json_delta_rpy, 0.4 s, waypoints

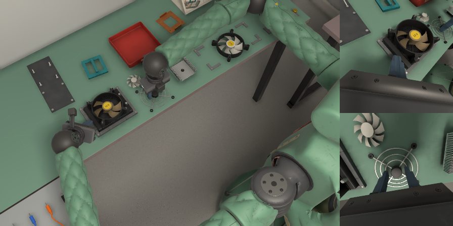R 661 210 818, 3 0 -100, -12 -99 0, 44. L 715 492 843, 38 -60 -71, -84 -54 0, 0. Base. Camera 75 711 2127, 32 -33 -89, -68 -73 2

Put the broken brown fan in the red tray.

{"right": {"position": {"x": 0.9, "y": 6.8, "z": 36.8}, "grip": 0.76}, "left": {"position": {"x": 0.2, "y": 0.1, "z": -0.5}, "rotation": {"roll": 0.1, "pitch": -0.1, "yaw": -0.5}}, "base": {"forward": 0.1, "left": -0.1, "turn_left": 0.0}}
